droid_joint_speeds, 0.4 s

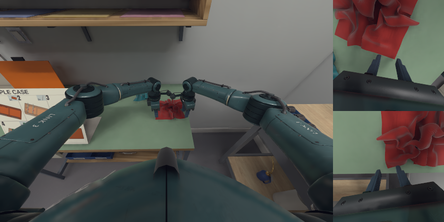R joints 71 16 -87 55 77 -78 -62, 569 -117 49, -1 0 -100, 98 22 -1, 41. L joints 77 5 -103 45 90 -71 -43, 576 65 44, 0 0 -100, -99 -10 0, 41. Torso joints 470. Base. Head 0 48. Camera 108 0 577, 67 0 -74, 0 -100 0

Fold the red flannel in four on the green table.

[-0.02, -0.23, 0.02, -0.41, 0.02, 0.04, -0.22, 0.62, -0.04, -0.10, 0.00, -0.15, -0.01, -0.01, -0.18, 0.62, 0.000, 0.000, 0.000, 0.000, 0.00, 0.00]
